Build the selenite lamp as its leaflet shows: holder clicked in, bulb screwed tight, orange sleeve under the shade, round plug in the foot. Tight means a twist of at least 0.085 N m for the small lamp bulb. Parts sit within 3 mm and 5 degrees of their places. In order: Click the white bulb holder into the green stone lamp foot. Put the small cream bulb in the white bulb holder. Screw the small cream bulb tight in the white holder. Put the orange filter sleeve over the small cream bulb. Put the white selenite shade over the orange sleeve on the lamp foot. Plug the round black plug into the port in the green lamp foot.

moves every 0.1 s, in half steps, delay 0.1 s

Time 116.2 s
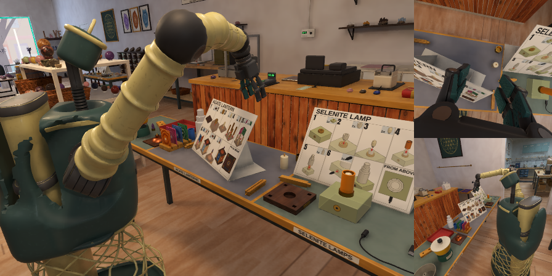C520 R546560537529594519557499418064e488498412

R434488589500482500500
R434490589502482502500
R434490589502482502500
R436496589502482500500
R436500589502480500500e504496565
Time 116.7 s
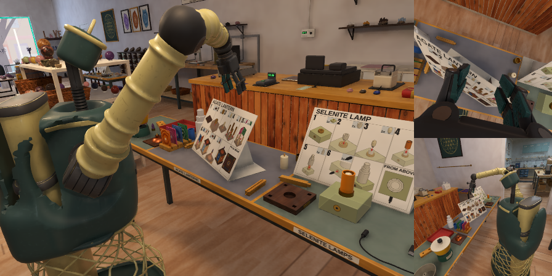C520 R528557561524594523570500429064e488495429

R434502589500482500500e504500567
R434506589502482500500e501502571
R434510591502482500500e499502571
R434512589502482500500e499504573
R434516587502484500500e497506574
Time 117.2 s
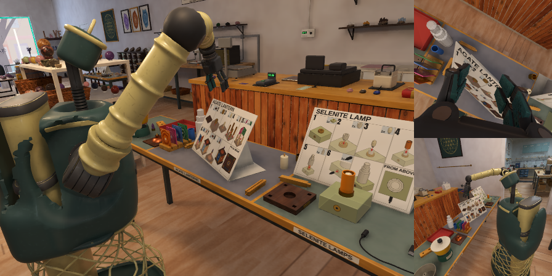C520 R510559586520594527581500441064e488494449

R436522587502486500500e495508574
R436528587504486501500
R437534585504484501500
R437540582502486498500
R441546580502488498500
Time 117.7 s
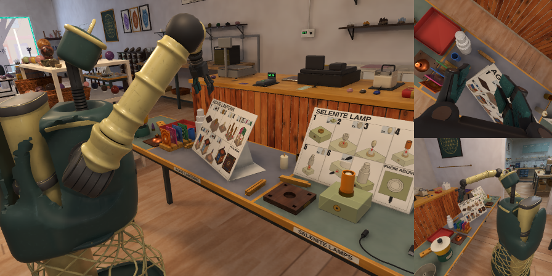C520 R492566609516594531589501453064e486497470

R442552578502488498500e495524576
R446560575504488499500e495530572
R456562566504490499500
R463560555502492500500
R479550543502494500500
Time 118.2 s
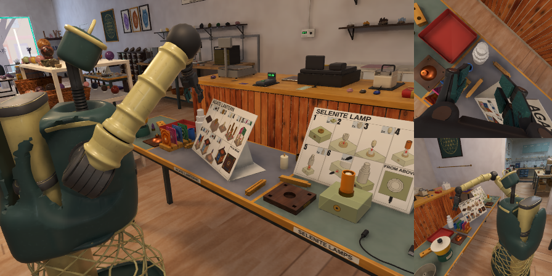C520 R478581629514593534593500463064e483503490

R497538532
R505522519
hold
R502500500
hold
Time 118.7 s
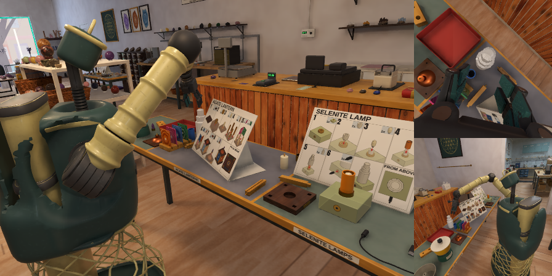C520 R477588635513593535593500464064e482507499

hold
hold
hold
R500500500
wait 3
R507514517
R516530539
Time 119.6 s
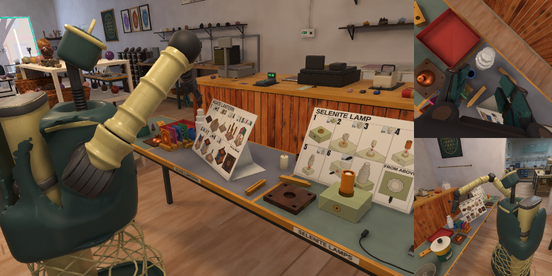C520 R477589635513593535593500464064e482507498

R524548558500500498500
R525558562
R520552554e506550552
R516542541e519552537
R512530528e521546523
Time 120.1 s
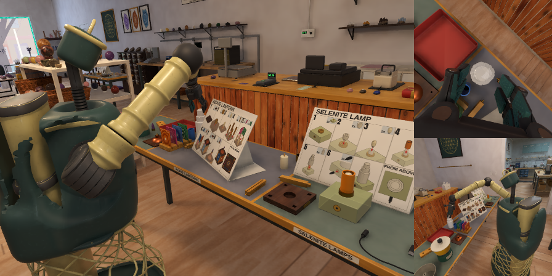C520 R483601650514593535593500464064e483518512

R507522519e516536517
R502510510
R501502504
hold
R500500500500498500460
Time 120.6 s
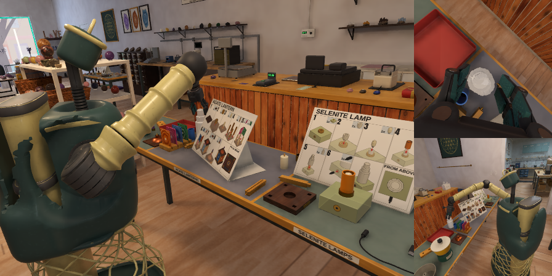C520 R484605653514593535593500464064e486526516

R500500500500498500460
R500500500500500500460
R500500498500500500461
R500496500
R500480500
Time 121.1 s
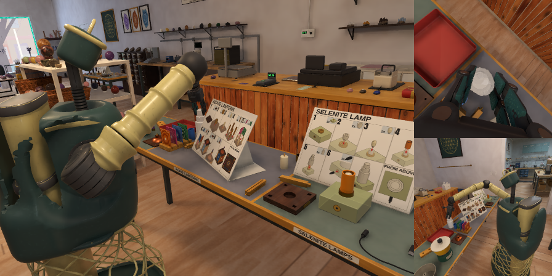C520 R484605653513593535594500465039e486526516

R500462500
R498448498
R498442498
R498452498
R500466498
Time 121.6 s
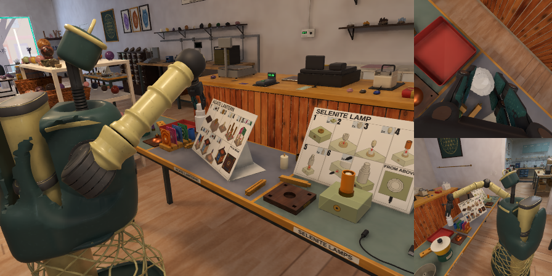C520 R484595653513593535594500465039e485523515

R500482500
hold
hold
hold
R507482491502502500500
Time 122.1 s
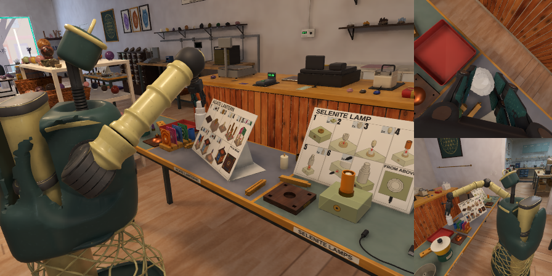C520 R484593653513593535594500465039e484522514

R521470483502504500500
R548462467500506500500e521492467
R568466454500506500500
R584468442500508500500
R587466436500512500500
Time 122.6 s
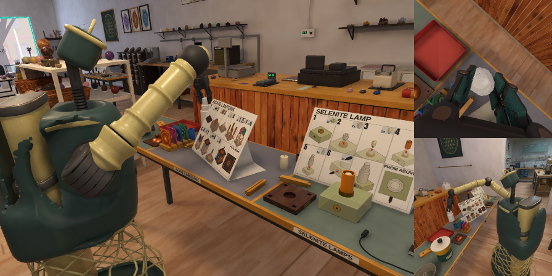C520 R496587646515593535592500461039e488520507

R587464434500514500500
R585468434500512500500
R585472430500514498500e527492439
R586472428500516498500e527494439
R582472427500516500500e521490439
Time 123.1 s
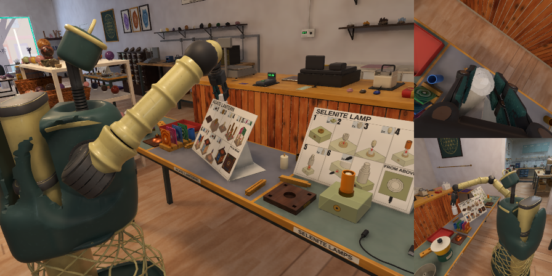C520 R520579628520593532586499450039e496517491

R580472425500516500500
R579476421500516500500
R577476419500518500500
R573478416500518500500
R570482413500518500500e514494435
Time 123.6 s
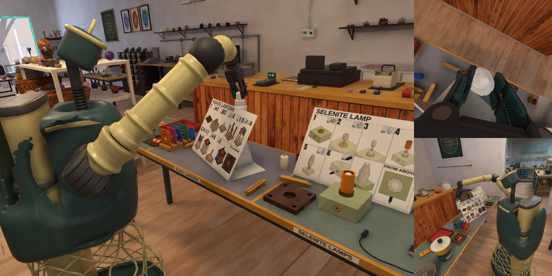C520 R542574607524593529577500437039e501514475

R566484411500518500500e514496431
R564488409500520500500e510492433
R559490406500520500500e505490430
R553492403500520500500
R552494399500518500500
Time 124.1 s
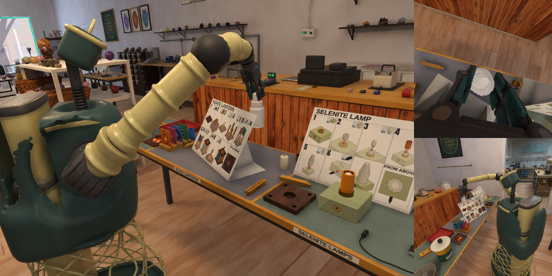C520 R560572582528593525565500424039e504512457

R548492398500518500500
R544490397500520500500e497494427
R542490397500520500500e495496426
R538490395500520500500e491494428
R536488394500520500500e488494429
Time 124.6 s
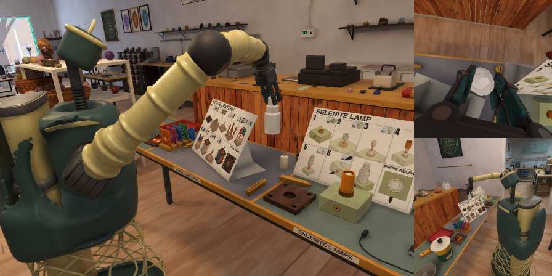C520 R573571554532593519550501414039e503510437

R532488394500518500500e488496429
R532488394500518500500e486498431
R530488393500518500500e484498433
R528486393500518500500e482500433
R528484393500518500500e482500433
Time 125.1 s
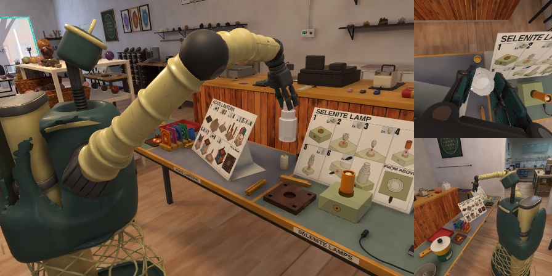C520 R583570525535593514534501406039e500509417

R527486391498518500500e482504435
R525486390500516500500
R522486392500516500500
R520484392500516500500
R520484392500514498500e477510438
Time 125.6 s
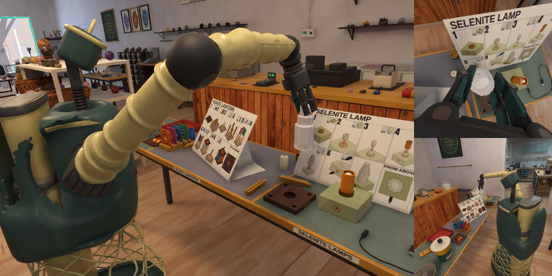C520 R591568495536593508519501402039e495511399

R520484392500514498500e479516436
R520484392500512500500e480516442
R520484396500510500500e480516446
R519486404500510500500e481516453
R514494421498508500500e486514461
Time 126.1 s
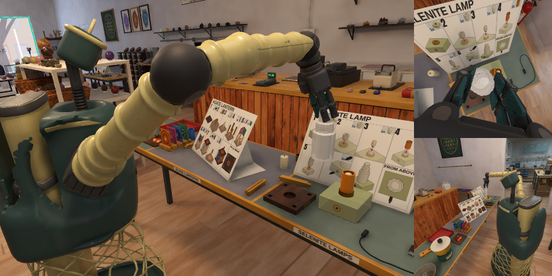C520 R597565466537593504508501400039e489515382

R509506443498506500500
R504518470
R500522490500502500500
R498514500
hold
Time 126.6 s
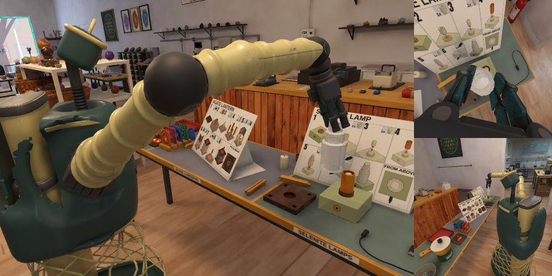C520 R599570455537593502504500400039e487518375

hold
hold
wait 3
R496492501
hold
hold
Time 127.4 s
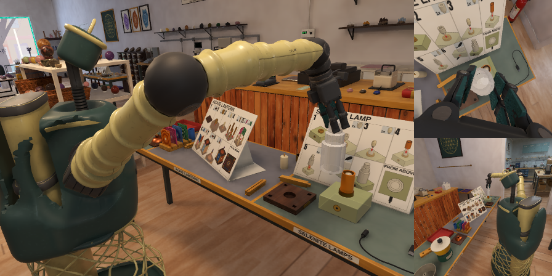C520 R599570455537593502504500400039e487518375

hold
R519492493
R543492486
R553494482
R549500483498500498500
R530516490e517518507
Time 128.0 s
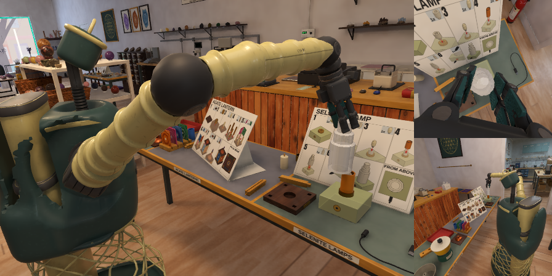C520 R607570452536593502504500400039e490519378

R510538498
R502554498
R500556500
R497548504
R495532503
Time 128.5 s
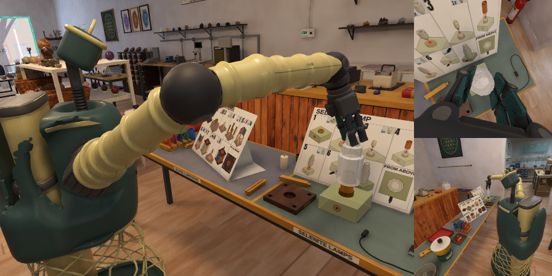C520 R612582450537593501504500400039e494524377

R496512501
R496498499
hold
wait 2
R498496502
R496500501
